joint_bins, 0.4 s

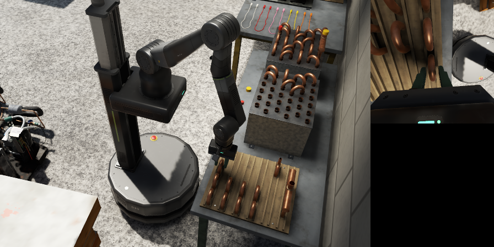R joints 23 58 97 0 25 -113, 449 -233 39, 0 0 -100, -100 1 0, 30. Torso joints 492. Base. Camera 601 -1128 1254, -23 64 -73, 94 33 0

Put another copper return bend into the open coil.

128 128 128 128 129 128 0 128 128 128 128
